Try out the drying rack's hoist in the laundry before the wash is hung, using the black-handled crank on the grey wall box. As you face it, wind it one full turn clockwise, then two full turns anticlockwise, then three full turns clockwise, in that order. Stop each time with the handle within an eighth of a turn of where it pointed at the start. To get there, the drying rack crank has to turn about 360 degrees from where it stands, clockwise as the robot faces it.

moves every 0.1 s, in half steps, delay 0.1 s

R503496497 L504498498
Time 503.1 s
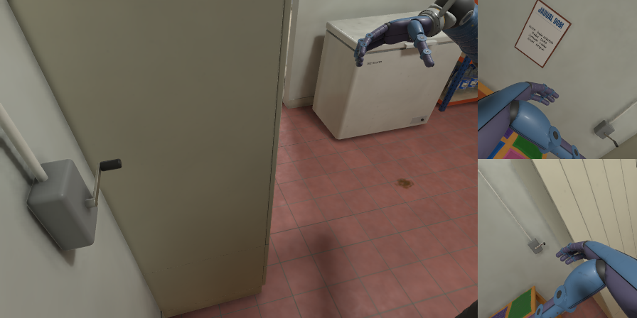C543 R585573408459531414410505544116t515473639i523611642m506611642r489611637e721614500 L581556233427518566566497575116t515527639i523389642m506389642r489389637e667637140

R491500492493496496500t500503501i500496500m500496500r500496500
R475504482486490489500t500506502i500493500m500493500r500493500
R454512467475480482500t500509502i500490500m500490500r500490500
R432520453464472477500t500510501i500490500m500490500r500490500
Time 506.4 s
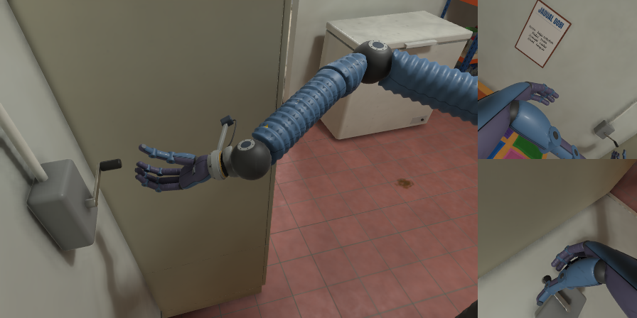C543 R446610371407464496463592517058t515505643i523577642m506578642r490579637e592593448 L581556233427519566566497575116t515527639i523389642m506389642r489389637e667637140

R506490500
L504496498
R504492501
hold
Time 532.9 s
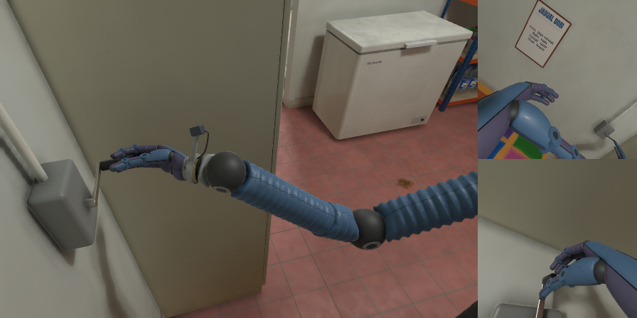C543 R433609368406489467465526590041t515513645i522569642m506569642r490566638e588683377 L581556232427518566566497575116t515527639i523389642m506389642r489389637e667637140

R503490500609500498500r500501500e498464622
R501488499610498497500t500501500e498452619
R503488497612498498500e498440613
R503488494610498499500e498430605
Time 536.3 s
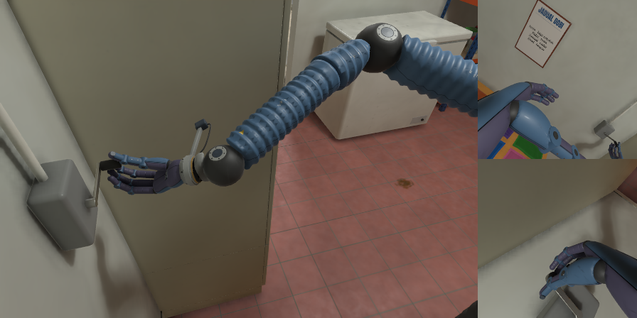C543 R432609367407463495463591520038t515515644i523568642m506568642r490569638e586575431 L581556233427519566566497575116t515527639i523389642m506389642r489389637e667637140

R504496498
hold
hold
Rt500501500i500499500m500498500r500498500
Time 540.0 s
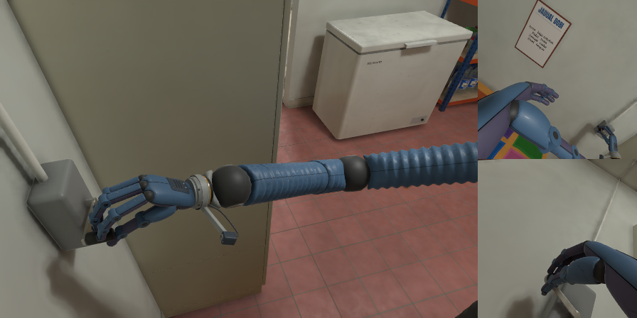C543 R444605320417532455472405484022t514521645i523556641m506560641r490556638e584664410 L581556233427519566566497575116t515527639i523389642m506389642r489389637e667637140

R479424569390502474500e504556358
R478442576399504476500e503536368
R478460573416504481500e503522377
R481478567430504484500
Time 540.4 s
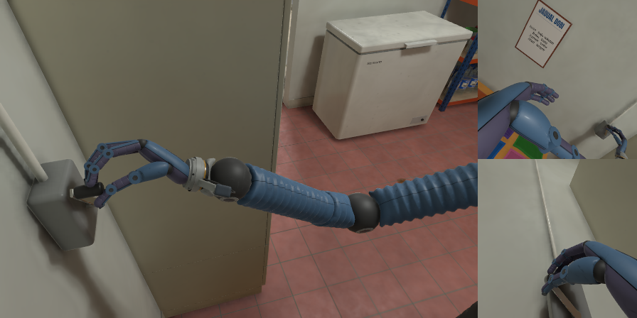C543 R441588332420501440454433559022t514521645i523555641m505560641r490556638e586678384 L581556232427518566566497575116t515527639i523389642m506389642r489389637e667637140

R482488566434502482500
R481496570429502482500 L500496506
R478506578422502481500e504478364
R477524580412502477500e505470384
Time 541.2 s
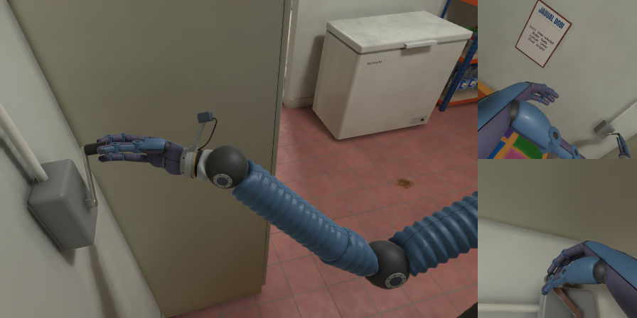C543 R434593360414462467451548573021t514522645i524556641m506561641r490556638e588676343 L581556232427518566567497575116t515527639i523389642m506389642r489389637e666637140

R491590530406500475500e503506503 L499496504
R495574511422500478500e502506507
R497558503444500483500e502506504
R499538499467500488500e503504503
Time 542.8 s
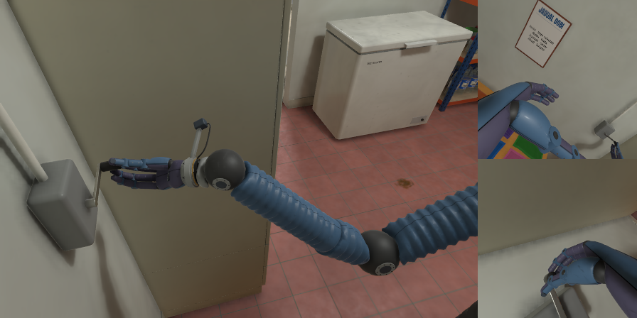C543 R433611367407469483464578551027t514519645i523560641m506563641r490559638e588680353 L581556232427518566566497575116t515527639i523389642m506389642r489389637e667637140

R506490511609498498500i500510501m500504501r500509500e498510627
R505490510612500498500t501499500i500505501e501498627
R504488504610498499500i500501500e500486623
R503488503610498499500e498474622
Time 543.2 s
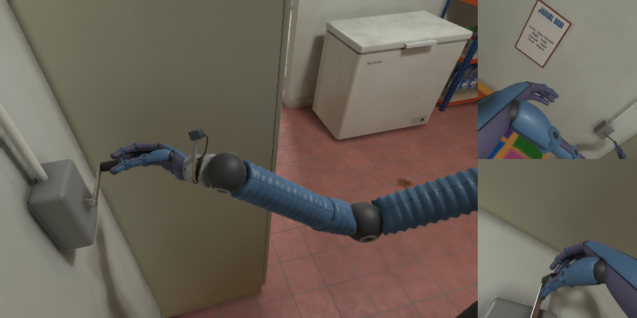C543 R433610367406494466466516593039t514514645i523569642m506568642r490568638e588683379 L581556232427518566566497575116t515527639i523389642m506389642r489389637e667637140

R503488500610498499500e498462619 L501498501
R501486499609498498500e496448615
R503488497609498498500e496438609
R503490494609498498500e497430602
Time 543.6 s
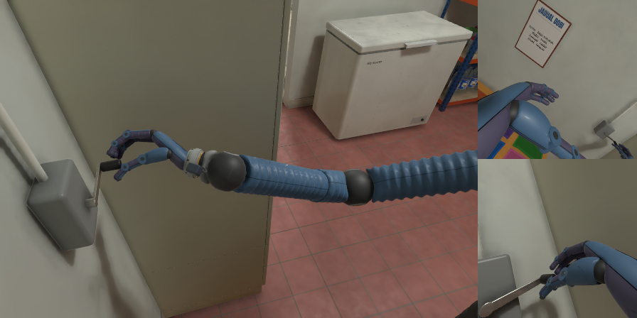C543 R433610367406520472465451580038t515515645i523568642m506568642r490569638e588675405 L581556232427518566566497575116t515527639i523389642m506389642r489389637e667637140

R503488491609498498500e497420593
R503490491610498497500e496410584
R504492490610498497500e497404574
R504492490610496497500e495398564
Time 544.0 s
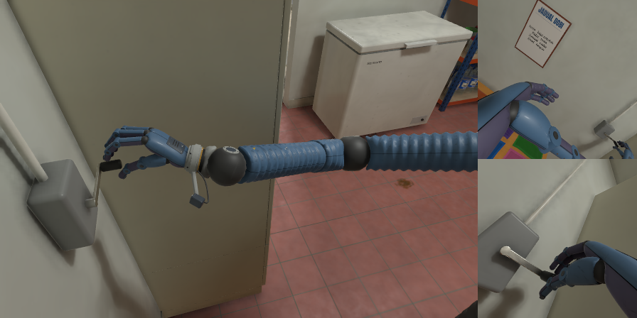C543 R433611367407537502463407507038t515515645i523568642m506568642r490569638e588658426 L581556233427519566566497575116t515527639i523389642m506389642r489389637e667637140

R504494490610496497500e495394553
R503498491609498498500e494392541
R504496490606498498500e492384531
R504500490605498497500
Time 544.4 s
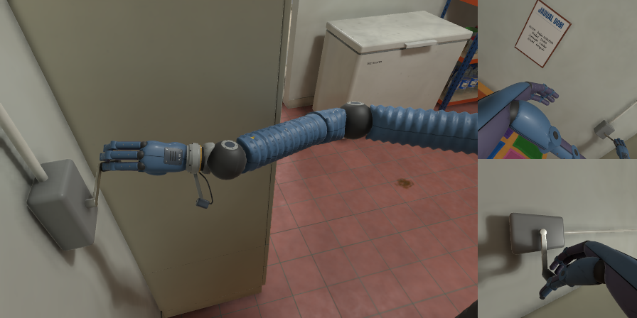C543 R433611367408526530461434436038t515515645i523568642m506568642r490569638e588636439 L581556233427519566566497575116t515527639i523389642m506389642r489389637e667637140

R503498494603498495500
R501498496603500495500
R503500497606500495500e493380487 Le501504501
R504504498606500495500
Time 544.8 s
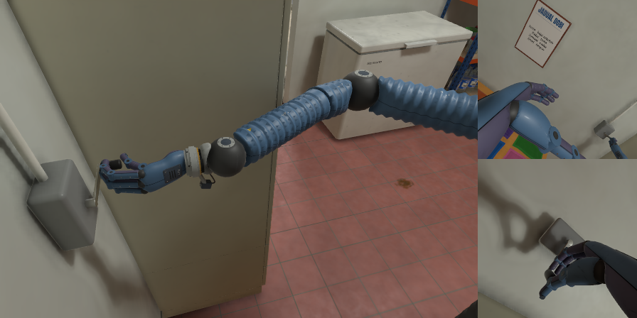C543 R433611367409499540460500409038t515515645i523568642m506568642r490569638e588612443 L581556233427519566566497575116t515527639i523389642m506389642r489389637e667637140

R504502501606500495500e493380466
R503506503609500495500
R500500506610500497500
R500500508609502495500
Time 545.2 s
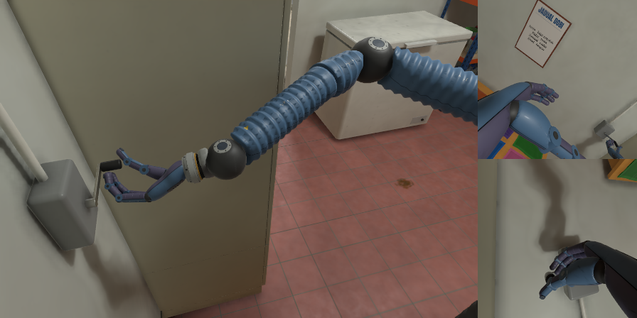C543 R433611367408471527460568438038t515515645i523568642m506568642r490569638e587587438 L581556233427519566566497575116t515527639i523389642m506389642r489389637e667637140

R500496508602502497500e490430444
R500494506590502497500e490476466
R500498503572502496500e488516486
R500500503552502497500e487530493
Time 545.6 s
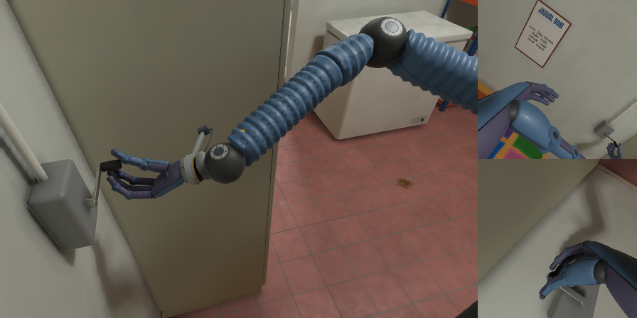C543 R433610368408462503462592499038t515515645i523568642m506568642r490569638e587572430 L581556232427518566566497575116t515527639i523389642m506389642r489389637e667637140

R501498501528500499500
R503496500510500501500e493512493 L503496503
L504496501
R503496500
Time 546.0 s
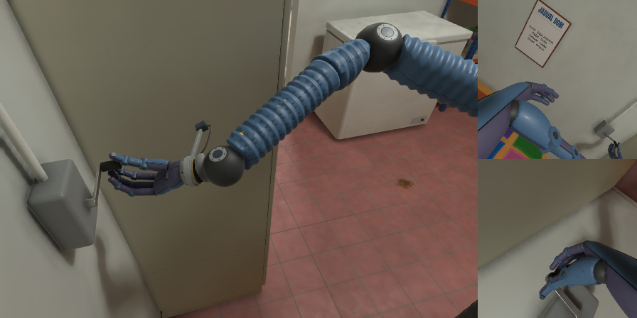C543 R432611367407463496463591517038t515515645i523568642m506568642r490569638e586575430 L581556233427519566566497575116t515527639i523389642m506389642r489389637e667637140

hold
R501496499
hold
R503496497
hold
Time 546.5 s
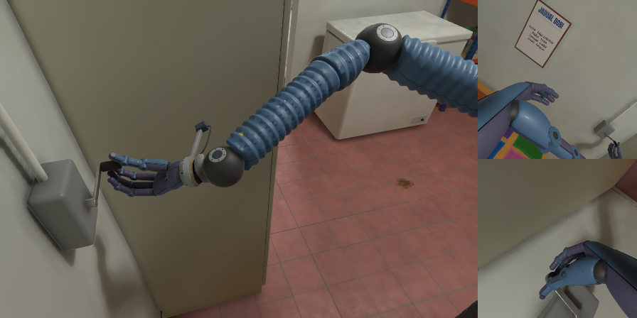C543 R432610367407463496463591517038t515515645i523568642m506568642r490569638e585576430 L581556233427519566566497575116t515527639i523389642m506389642r489389637e667637140

hold
Rt500499499r500499500
Rt500503500i500496500m500496500r500495500
Rt500504500i500495500m500495500r500495500
Rt500505500i500495500m500495500r500495500
Rt500505500i500495500m501495500r500495500
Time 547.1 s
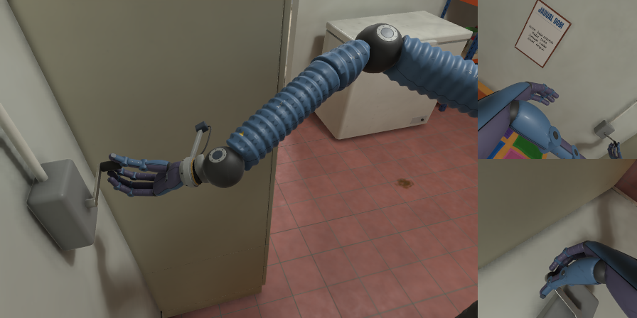C543 R432610367407463496463591517033t515517645i523565642m505564642r490564638e585575430 L581556233427519566566497575116t515527639i523389642m506389642r489389637e667637140

Rt500499500i500495500m501500500r500495500
Rt500499500i500495500r500495500
R501496501500500500500t500512501i499495498m500496498
Rt502530499i498488495m499492497
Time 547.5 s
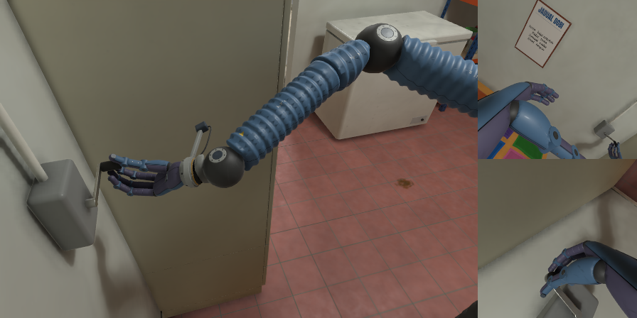C543 R432611367407463496463591517030t515517644i523560643m506563642r490558638e585575430 L581556233427519566566497575116t515527639i523389642m506389642r489389637e667637140

Rt502530499i498488495
Rt503532497i498486494m500490496
R501510496489500498500t503535496i498483493m500487495e492530500
R501526496471500492500t504540495i498481492m500486495e492550512
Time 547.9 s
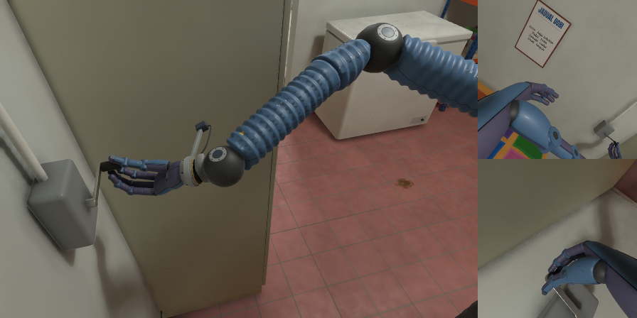C543 R432610367407463496463591517024t514522645i523560642m506564642r490557638e586575430 L581556233427519566566497575116t515527639i523389642m506389642r489389637e667637140

R504554487449498485500t504545494i497479491m499485494e490560513
R508576471427498478500t505546493e490564510
R513584452410498476500e490568507
R516578433397498475500e492570506
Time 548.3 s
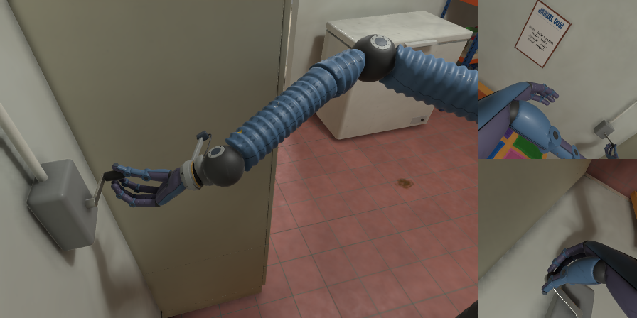C543 R433619365404474508473595482022t514523646i523558642m506562642r490557638e585585434 L581556233427518566566497575116t515527639i523389642m506389642r489389637e667637140

R520560417390498474500i497481491
R524542407389498475500
R524518402389498475500
R525498397389498475500
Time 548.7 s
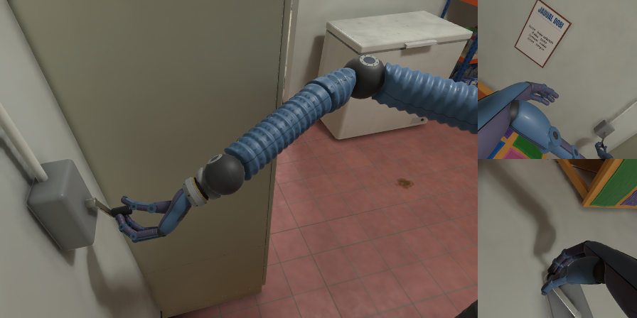C543 R436634351402504517488556418023t514522645i523557642m506562642r490557638e584600437 L581556233427519566566497575116t515527639i523389642m506389642r489389637e666637140

R525476400393500476500
R521458407399500476500e492608473
R519442419402498479500e493612463
R516430430405500482500t504547493m500488495e496616455
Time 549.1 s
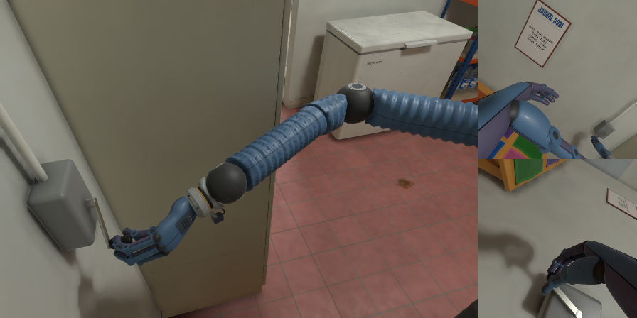C543 R441633333405532502492483402023t514521645i523557641m506562642r490557638e583621436 L581556233427519566566497575116t515527639i523389642m506389642r489389637e667637140

R513424449406502480500e496618446
R509412459405500479500e496618431
R505406474403500478500e499622414
R501400490402500479500e500620395
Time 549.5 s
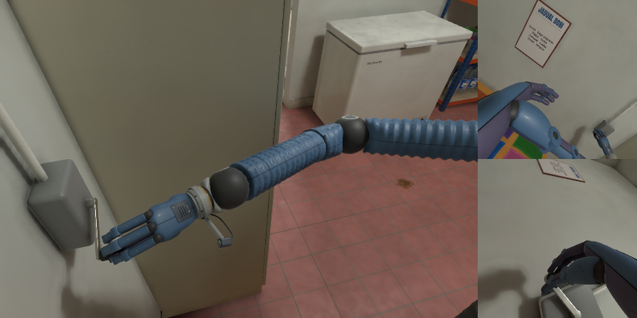C543 R443619321412540475484425436023t514521645i523557641m506561642r490557638e583644427 L581556233427519566566497575116t515527639i523389642m506389642r489389637e667637140

R497402509400502478500e503618374 L506498497
R491406527397502475500e504604358
R487410546396502476500e504584350
R484426561396502476500e504562356
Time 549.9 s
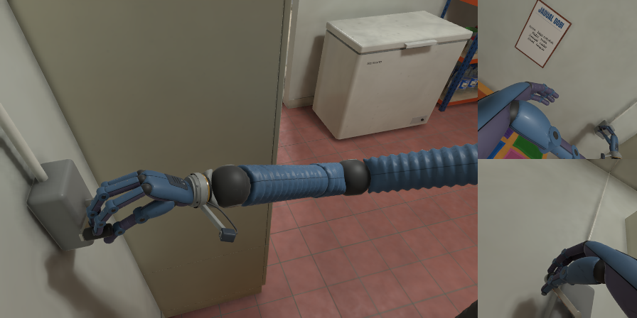C543 R443601321418526449468405503023t514521645i523557641m506561642r490557638e585668404 L581556233427519566566497575116t515527639i523389642m506389642r489389637e667637140

R482442568402502476500e503538365
R482458568417504480500e503522377
R484472564433504484500
R484482564436502484500
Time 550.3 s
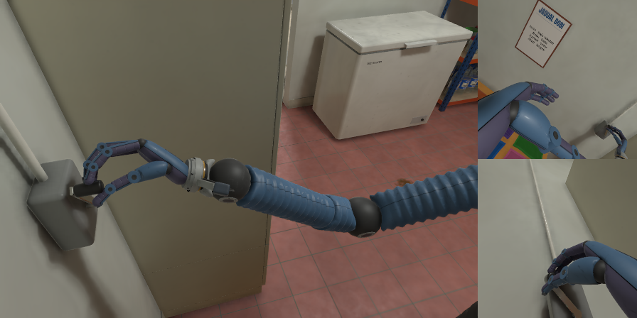C543 R441588332420500440454436562023t513522645i523557641m506561642r490557638e586679378 L581556232427518566566497575116t515527639i523389642m506389642r489389637e667637140

R482490568432502482500 L500496506
R480502574424502481500
R480516580416502479500e505468375
R477536583404500476500e503470415
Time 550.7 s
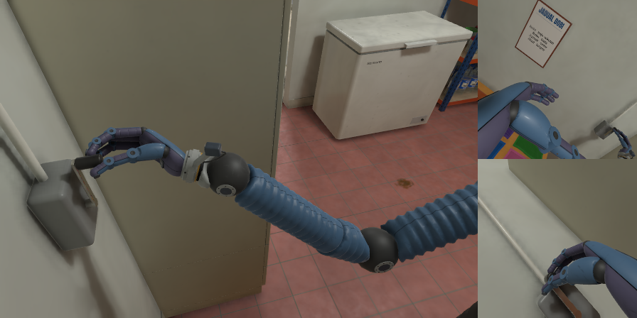C543 R438586345419480446449480584023t514522645i523557641m506561642r490557638e588679351 L581556232427518566566497575116t515527639i523389642m506389642r489389637e666637140

R479556584394500472500e497482462
R480576574390502471500e497498503
R483588559390502471500e498506517 L499496507
R491590536402500473500e502512521
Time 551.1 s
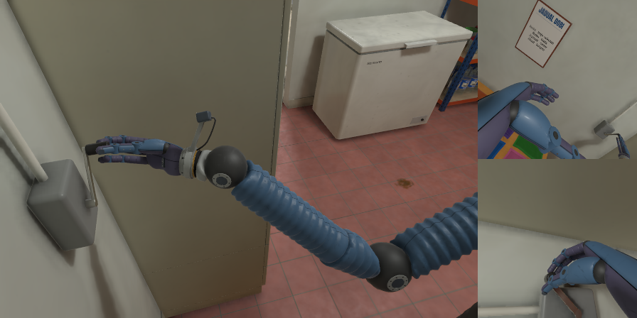C543 R434592359414463464450543575022t514522645i524557641m506562642r490557638e588675342 L581556232427518566567497575116t515527639i523389642m506389642r489389637e666637140

R495580517417500477500e502510513
R497562506439500484500e503508503
R500544500460498490500e504504493
R500528500481498494500e504502493
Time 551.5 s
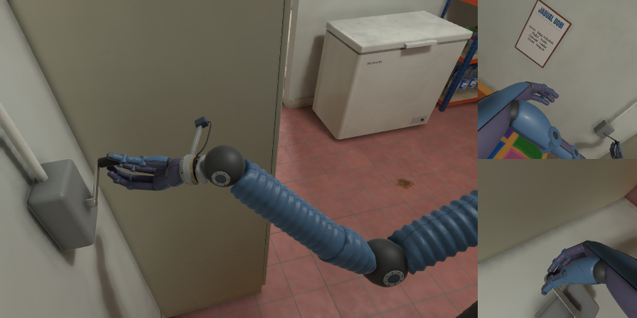C543 R432608367408463492462588529022t514522645i524557641m506561642r490557638e588676344 L581556233427518566566497575116t515527639i523389642m506389642r489389637e666637140

R500514500494500497500
hold
R500512500
Rt503533497i497486494m500491496
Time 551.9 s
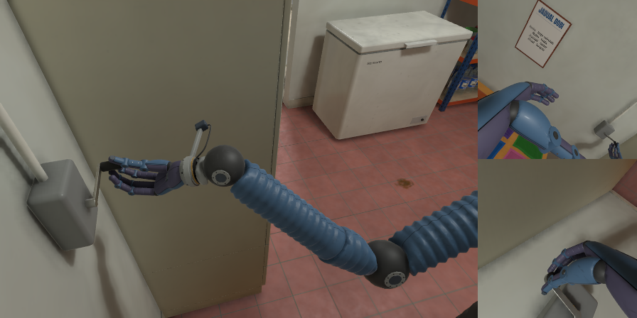C543 R432611367406465496465592518023t514522645i523557641m506561642r490557638e588676343 L581556232427518566566497575116t515527639i523389642m506389642r489389637e666637140

R500508500t501509500i499496498m500497499
R500504500499500501500t500499500i500501500m500501500
R501498501499500504500r500501500
R504494501t499501500i500501500m500502500r500502500
R511494502i500501500m500502500r500502500 L503496503
R523494508t500499500i500503500m500504500r500504500e507516510
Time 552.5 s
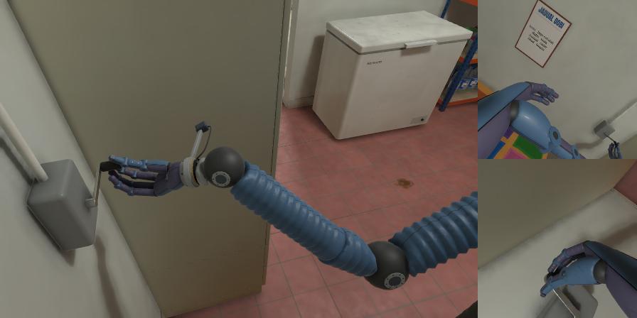C543 R432611367407464496464591517027t515518645i524559642m506562642r490558638e588676342 L581556232427519566566497575116t515527639i523389642m506389642r489389637e666637140

R540492513504500501500t500493500i500510500m500507501r500509500e513532524
R557490518507500501500t501489499i500515499m500510500r500512500e522540523
R571488523513500501500t501487498i499514500m500511500r500513500e526548530
R579484524521500501500m500508500r500512500e525550546
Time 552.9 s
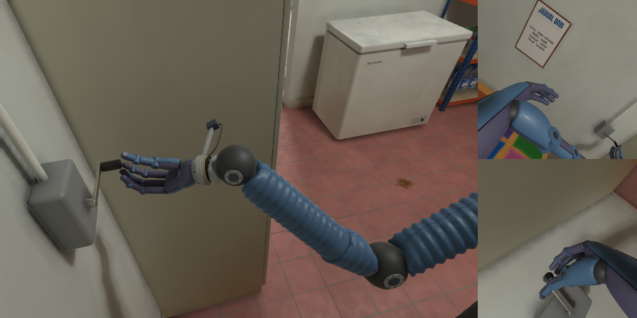C543 R440610368407464495463591520042t514513645i524570642m506570642r490567638e591683345 L581556232427518566566497575116t515527639i523389642m506389642r489389637e667637140

R573484522524498501500t500496499e523544546
R559480519524498501500e517530538
R541482514520500499500e511520529
R527486509514500500500
